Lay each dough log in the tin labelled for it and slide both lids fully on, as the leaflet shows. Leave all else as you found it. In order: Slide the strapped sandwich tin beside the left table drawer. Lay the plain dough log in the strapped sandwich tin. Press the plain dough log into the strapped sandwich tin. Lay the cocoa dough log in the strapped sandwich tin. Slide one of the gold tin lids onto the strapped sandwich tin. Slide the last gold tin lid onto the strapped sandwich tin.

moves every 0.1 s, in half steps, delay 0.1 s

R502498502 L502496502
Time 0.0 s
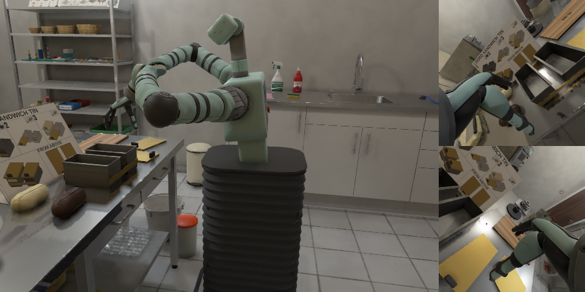C517 R406575634500600500401500515081t513490603i518589604m503590605e468517694 L414576545500600500599500486081t513510603i518411604m503410605e462545472

B500496504
B500487513
B500475525
B500463537
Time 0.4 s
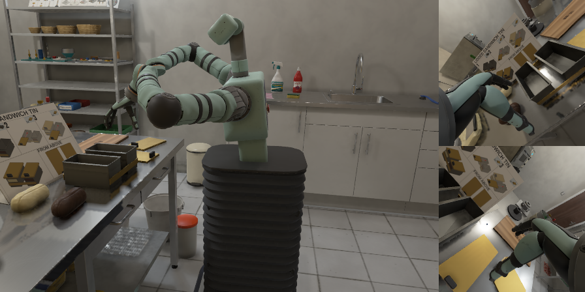C517 R405575633500600501401500512081t513490603i518589604m503590605e467517695 L415576544500600501599500489081t513510603i518411604m503410605e464545474

B501452547
B501445554
L501498504 B502440559
B502438561
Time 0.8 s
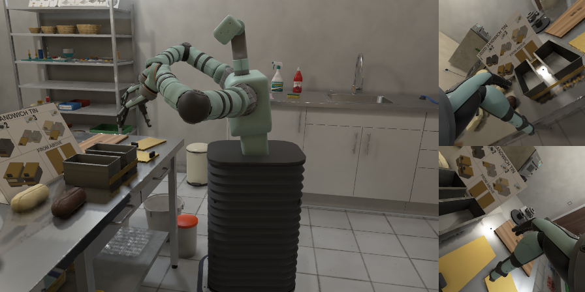C517 R403575637500600500400500497081t513490603i518589604m503590605e455517706 L426575551500600500600500503081t513510603i518411604m503410605e482546486

B502439561
B502443557
R502496500 B501449550
B501457542
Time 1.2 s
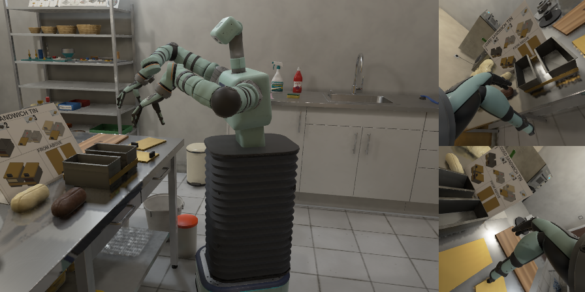C517 R398576639500600500402500479081t513490603i518589604m503590605e437517715 L436575559500600500598500521081t513510603i518411604m503410605e505546505

B500469531
B500481518
hold
hold
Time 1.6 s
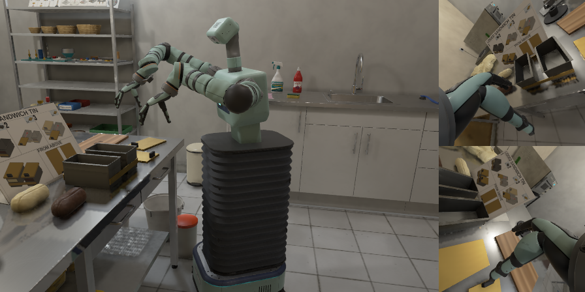C517 R396575641500600500404500471081t513490603i518589604m503590605e427517720 L440575564500600500596500529081t513510603i518411604m503410605e515546517

hold
hold
hold
L487502512500492500500t500499500i500501500m500501500
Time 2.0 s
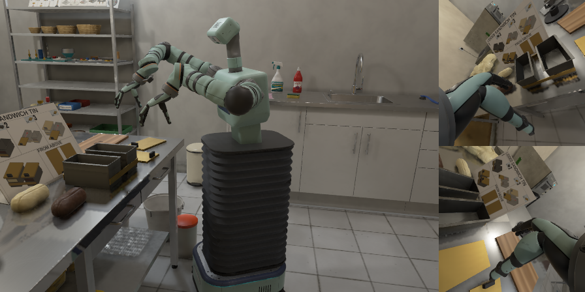C517 R396575639500600500404500471081t513490603i518589604m503590605e427517720 L441576562500600501596500529081t513510603i518411604m503410605e515546517

L471510512500484500500i500502501
L455520512498476500500t500495501i500503501m500502500
L444526516498468500500t500496501i500504501m500502500
L436528521500466502500t500495501i500503501m500501500
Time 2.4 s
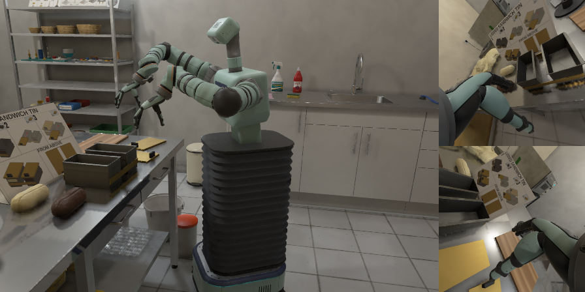C517 R396575640500600500404500471081t513490603i518589604m503590605e427517720 L433579564501600500590499543081t513507604i518414605m503412605e506548519

L436528521500466502500t500491502i500505501m500502500
L436530521498464500500t500501500i500500499m500503500
L436530523498464502500t500503500i500499500
L436528521498464502500t500504499
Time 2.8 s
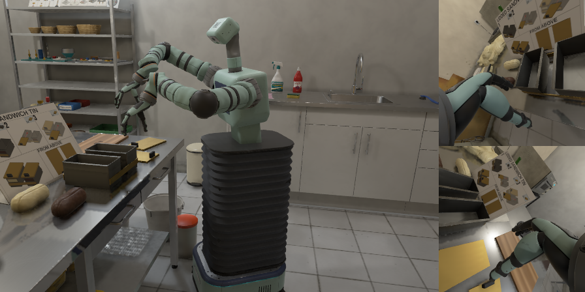C517 R396575640500600500404500471081t513490603i518589604m503590605e427517720 L418587568501600500576499565075t513503605i518417606m503415605e488551527

L436528519500464502500
L436530521500464502500i500501500
L436530521498464502500i500500499e438520567
L436528521498464502500
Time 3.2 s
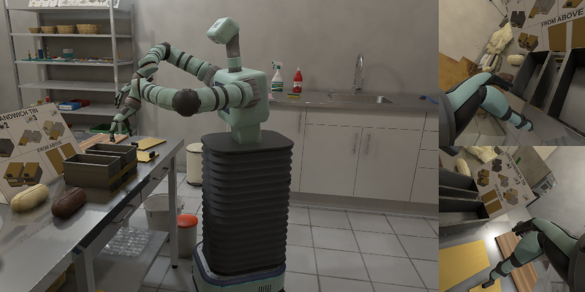C517 R396575640500600500404500471081t513490603i518589604m503590605e427517720 L404594573501600500556499583077t513505605i518416606m503415605e473552539

L436530519500464502500i500499500
L436530519500466502500
L440528518500466502500
L455522514498472502500i500501500
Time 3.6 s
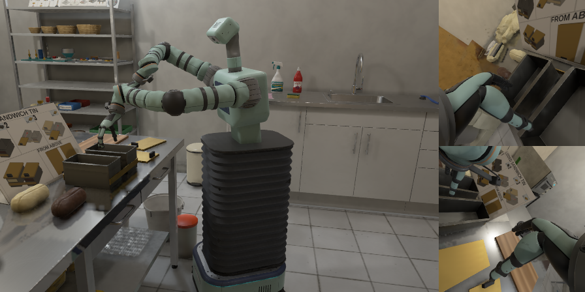C517 R396575640500600500404500471081t513490603i518589604m503590605e427517720 L389601577502600500531499595078t513506604i518415605m503415605e461555556

L471514510499482504500
L485506506501490504500
hold
hold
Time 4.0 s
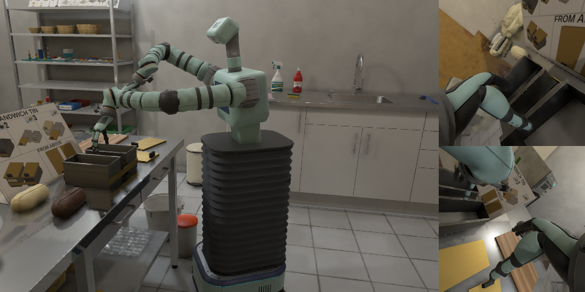C517 R396575640500600500404500471081t513490603i518589604m503590605e427517720 L383604578501600500519500598078t513506604i518416605m503415605e455557569

hold
hold
L502496500
hold
L504504499
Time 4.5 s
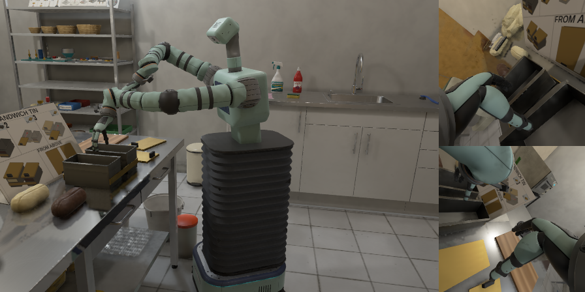C517 R396575640500600500404500471081t513490603i518589604m503590605e427517720 L382604578500600500519500598078t513506604i518416605m503415605e455557569

L504518499
L502534500
L502548500
L502548500
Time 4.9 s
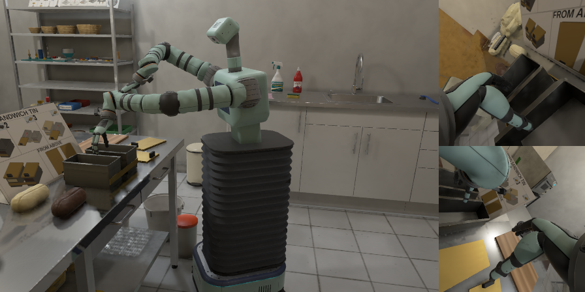C517 R396575640500600500404500471081t513490603i518589604m503590605e427517720 L382609578500600500519500598078t513506604i518416605m503415605e455560570

L504540501
L504524501
L504508499
hold
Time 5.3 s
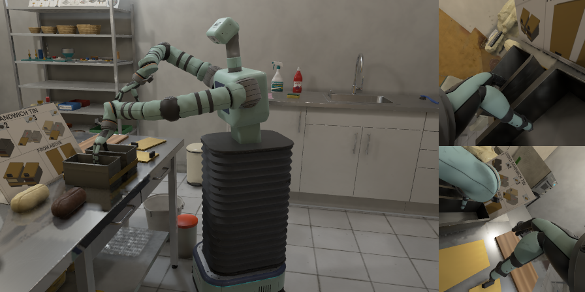C517 R396575640500600500404500471081t513490603i518589604m503590605e427517720 L382618578500600500519500598078t513506604i518415605m503415605e455564572

hold
Lt500494500m500505500
hold
Lt500495500m500505500
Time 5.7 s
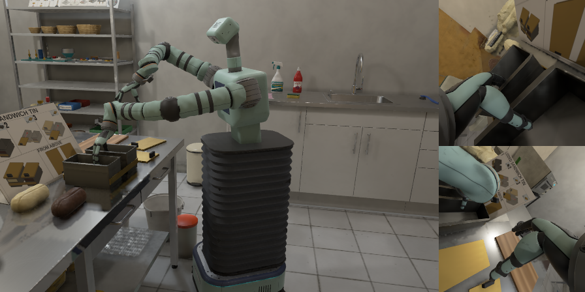C517 R396575640500600500404500471081t513490603i518589604m503590605e427517720 L382618578500600500519500598073t513503605i518415605m504418605e456564572

Lt500495500m500505500
Lt500495500m500505500
Lt500495500m500505500
Lt500495500m500499500
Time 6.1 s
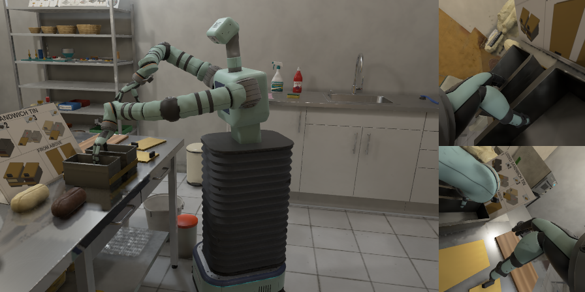C517 R396575640500600500404500471081t513490603i518589604m503590605e427517720 L382618578500600500519500598065t513496604i518415605m504423605e456564572

Lt500495500m500499500
Lt500495500
Lt499500500
Lt500489499i500509502m500505500
Lt501475496i499519502m500510499
Lt503465491i499525501m500514498
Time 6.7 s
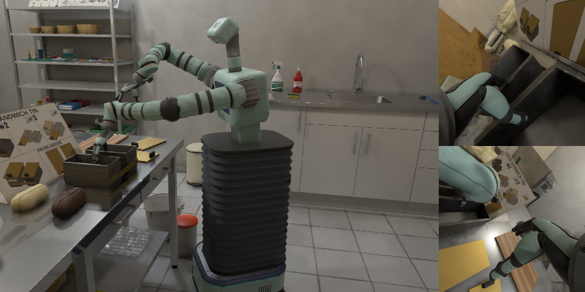C517 R396575640500600500404500471081t513490603i518589604m503590605e427517720 L382618578500600500519500598060t513492604i518417606m504422605e456564572

Li499520501
Lt503463489i500518499m500515498
hold
hold
hold
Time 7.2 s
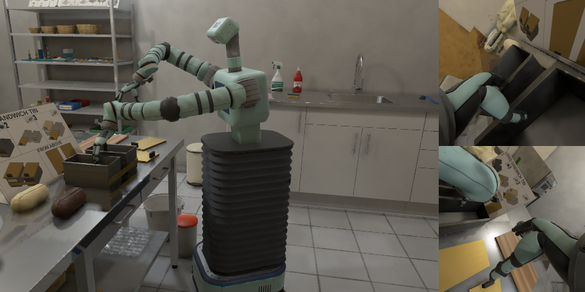C517 R396575640500600500404500471081t513490603i518589604m503590605e427517720 L382618579500600501519499598054t513490605i518423606m503423605e456564572

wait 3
L506492499
L508492499
hold
hold
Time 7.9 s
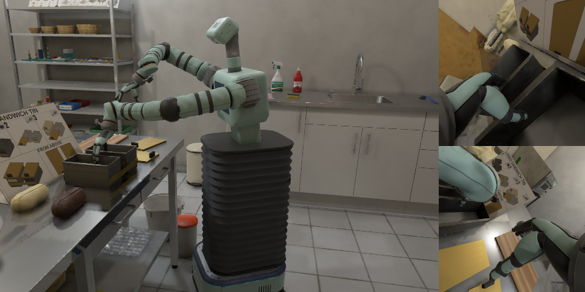C517 R396576640500600500404500471081t513490603i518589604m503590605e427517720 L382618579500600501519499598054t513490605i518423606m504423605e456564571

L508492497
L511492494498506500500
L519492491498512500500t502465490
L526490486498520500500
L532490482498524500500
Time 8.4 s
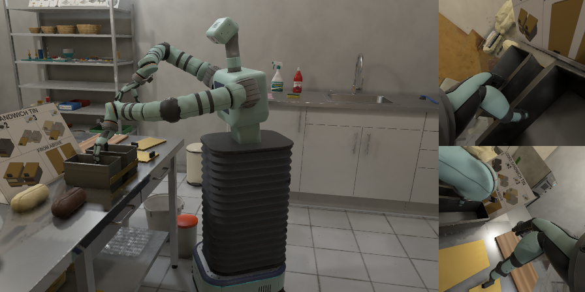C517 R396576640500600500404500471081t513490603i518589604m503590605e427517720 L383618578501600501524499597054t516490605i518423606m504424605e457565567

L534490481498526502500t497464489
L532490484498528500500
L523488489498528500500
L513488494498528500500t494464489m501513498
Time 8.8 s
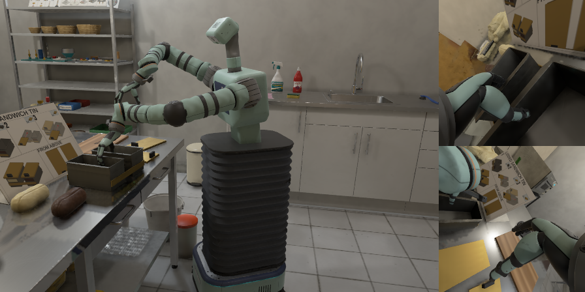C517 R396575640500600500404500471081t513490603i518589604m503590605e427517720 L390618575501600501542499591054t518490605i517423606m503425605e463565555

L508488497498524500500
L504490499498516502500
L502490502498510502500
Lt495465489
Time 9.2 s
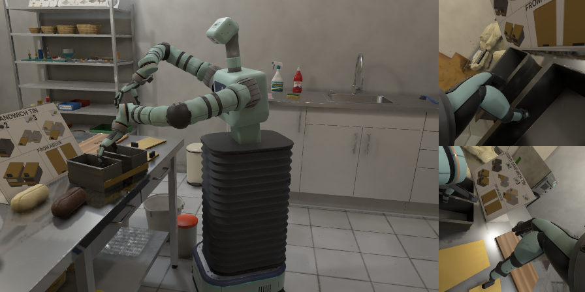C517 R396575640500600500404500471081t513490603i518589604m503590605e427517720 L391618574500600501555499583054t516490605i517423606m503424605e466566550

hold
hold
L504488501498510500500
L504488501498520500500t494465489i502518500m502514498
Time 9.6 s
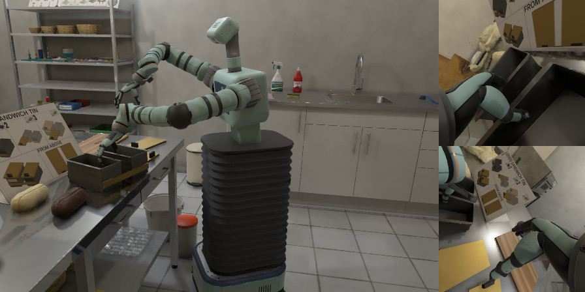C517 R396575640500600500404500471081t513490603i518589604m503590605e427517720 L391618574501600501557499582054t516490605i516423606m503424605e466566550

L504490501498528502500
L504490501498536502500
L504490501498540502500t491465489
L504490501498542502500
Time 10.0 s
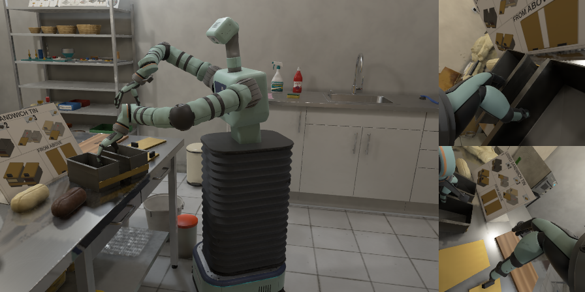C517 R396575640500600500404500471081t513490603i518589604m503590605e427517720 L391618574501600500572499569054t518490605i516423606m503425605e469566546

L502490502498542502500
L502490500498542502500t489464489
L504490499498544502500
L504490499498544502500
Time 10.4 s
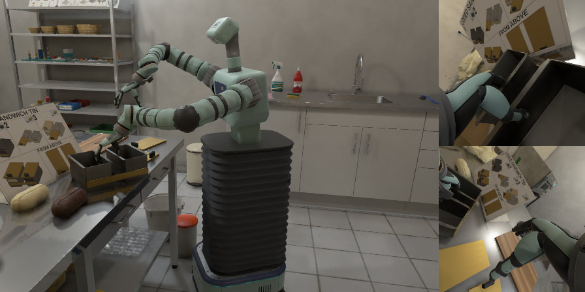C517 R396575640500600500404500471081t513490603i518589604m503590605e427517720 L391618574501600500589499546054t517490605i517423606m503425605e473567542

L504490501498542502500t489464488
L504490501498542502500e514492484
L502490502500542502500
L502490502500542502500
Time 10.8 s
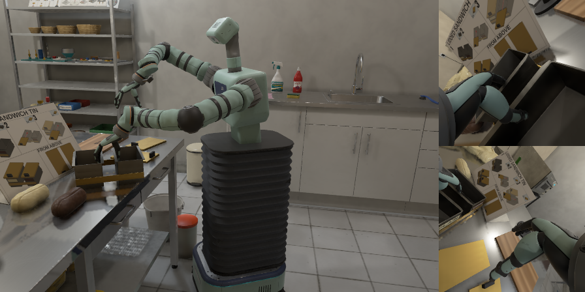C517 R396575640500600500404500471081t513490603i518589604m503590605e427517720 L391618574501600500598499518054t514490605i517423606m503425605e476566538

L504490501500542502500t491464489i502518500
L504490499500544502500
L502490502500542502500
L502490502501538504500
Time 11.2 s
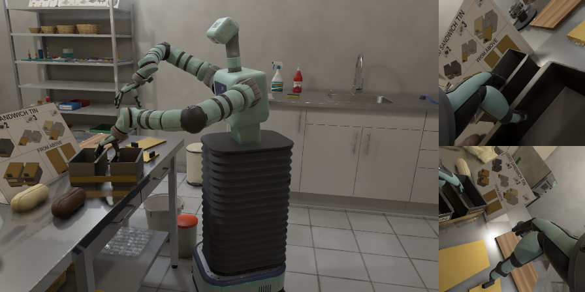C517 R396575640500600500404500471081t513490603i518589604m503590605e427517720 L391618573501600500600499493054t513490605i517423606m503425605e479566535

L502490502501532504500
L502490502500524502500
L503490504500514502500
Lt498473494i501513501m501510499
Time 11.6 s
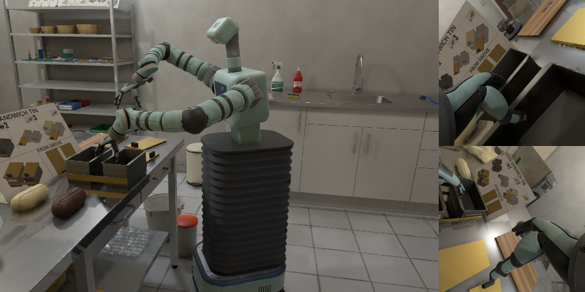C517 R396575640500600500404500471081t513490603i518589604m503590605e427517720 L391618573500600500596500471054t511490604i518423606m504424605e480566535

Lt498491499i500504501m500504500
L504490501t500501500i500499500m500499500
Lt500501500i500499500m500499500
Lt500501500i500499500m500498500
